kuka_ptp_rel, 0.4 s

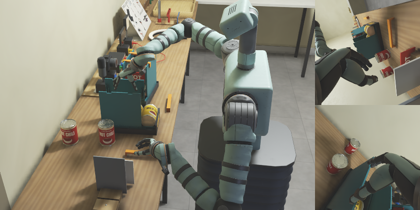R joints 82 67 -78 110 -143 76 -131, 528 -207 271, 0 0 -100, 100 0 0, 81, tips 13 -10 103, 18 89 104, 3 90 105. L joints 1 40 -21 132 58 -45 -67, 401 133 191, 87 -12 -47, 11 99 -6, 24, tips 13 -21 105, 18 -57 105, 4 -57 105. Torso joints 331. Base. Camera 119 1343 1177, 14 -84 -53, -99 -16 -1

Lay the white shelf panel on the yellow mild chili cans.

R: PTP_REL {A1 -0.11, A2 0.22, A3 0.06, A4 0.14, A5 0.05, A6 -0.14, A7 0.01}
L: PTP_REL {A1 -2.89, A2 0.02, A3 -1.42, A4 -0.80, A5 -1.43, A6 3.71, A7 -3.60}
